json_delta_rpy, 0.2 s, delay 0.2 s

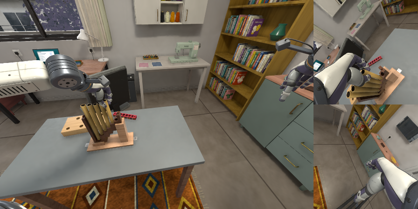R 625 -369 1120, 0 0 -100, 87 -50 0, 96, tips 15 -12 123, 21 106 124, 4 106 125, -13 107 122, -28 104 102. L 482 344 1041, 3 4 -100, -100 -8 -3, 9, tips 15 -35 124, 24 -58 125, 7 -60 126, -10 -43 56, -22 -42 51. Base. Camera 134 21 1359, 77 19 -61, 24 -97 0

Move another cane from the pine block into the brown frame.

{"left": {"position": {"x": -0.1, "y": 0.0, "z": -4.9}, "grip": 0.00}}
